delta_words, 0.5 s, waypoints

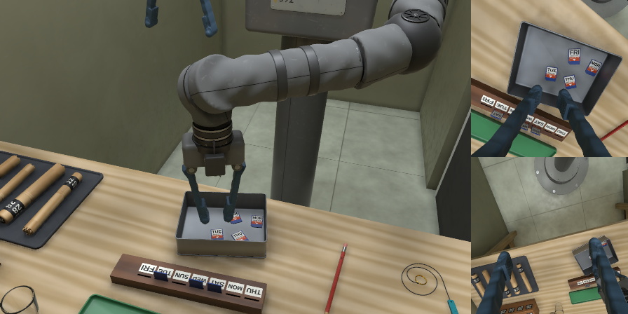R -112 285 807, 0 100 0, 92 0 -39, 124. L -36 531 520, 0 100 -7, 99 0 11, 26. Camera 613, 0 61 79, 100 0 0

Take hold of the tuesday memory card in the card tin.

L right 1 down 67 near 3 tipaway 0
